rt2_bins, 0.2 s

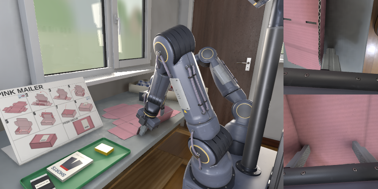R 511 -67 15, 0 0 -100, 100 -1 0, 98. L 412 153 21, 39 0 -92, -92 0 -39, 0. Base. Camera -133 734 447, 66 -70 -28, -72 -69 1

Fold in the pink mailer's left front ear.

0 128 128 128 128 128 128 28 142 129 131 128 129 128 255 128 128 128
